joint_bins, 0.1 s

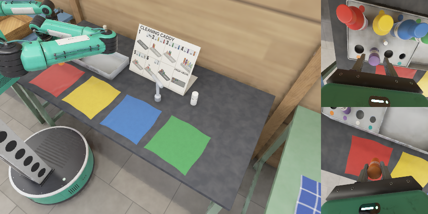R joints 77 33 -87 133 -112 92 -102, 405 -68 185, 17 7 -98, 36 -93 0, 35. L joints 72 29 -82 93 74 -89 55, 601 101 119, 0 -1 -100, -14 -99 1, 56. Torso joints 688. Base. Camera -296 -1049 1008, 56 25 -79, 41 -91 0

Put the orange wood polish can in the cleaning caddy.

128 128 128 128 128 128 128 0 131 133 131 133 132 124 126 130 128 128 128 128
